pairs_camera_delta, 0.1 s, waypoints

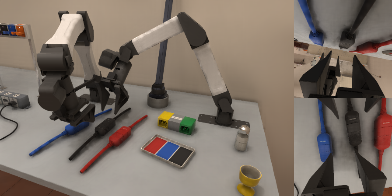R -214 69 742, 10 80 59, 90 18 -39, 56. L -143 46 805, -35 86 -37, 91 21 -37, 56. Camera 445, 0 -91 -42

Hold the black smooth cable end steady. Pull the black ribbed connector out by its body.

R: position x=+38 y=+20 z=+10 rotation rx=+3.1 ry=-0.6 rz=+0.5 | L: position x=-1 y=+23 z=+4 rotation rx=-0.1 ry=-1.4 rz=-0.3
